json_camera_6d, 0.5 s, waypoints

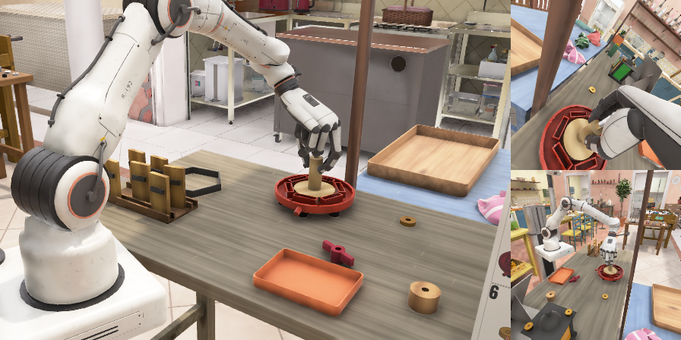R 153 -19 1331, -2 92 38, 83 22 -51, 24, tips 23 43 177, 34 88 178, 9 89 178, -14 61 79, -31 59 73. Base. Camera 589, 2 -93 -37
{"arm": {"position": [0.153, -0.019, 1.331], "rotation": [0.554, -0.310, 0.773, 0.832, 0.224, -0.507], "gripper": 0.024, "thumb": [0.023, 0.043, 0.177], "index": [0.034, 0.088, 0.178], "middle": [0.009, 0.089, 0.178], "ring": [-0.014, 0.061, 0.079], "little": [-0.031, 0.059, 0.073]}, "base": [0.000, 0.000, 0.000]}

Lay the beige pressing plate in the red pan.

{"arm": {"position": [0.153, -0.018, 1.331], "rotation": [0.554, -0.310, 0.773, 0.833, 0.224, -0.506], "gripper": 0.033, "thumb": [0.023, 0.037, 0.177], "index": [0.034, 0.095, 0.178], "middle": [0.009, 0.095, 0.178], "ring": [-0.015, 0.060, 0.079], "little": [-0.031, 0.059, 0.074]}, "base": [0.000, 0.000, 0.000]}
